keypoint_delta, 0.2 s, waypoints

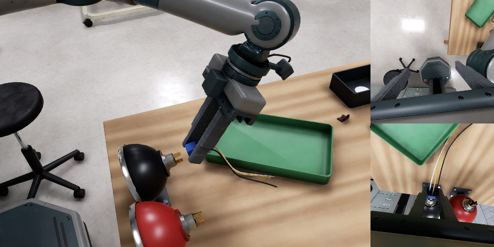R -21 466 431, -50 86 -14, 27 0 -96, 29. L -248 166 765, 0 100 0, 42 0 -91, 128. Camera 563, -5 68 73, 100 8 0

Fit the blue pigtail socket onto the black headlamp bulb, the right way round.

R493501498501500490496500509 L500500500500500500500500500
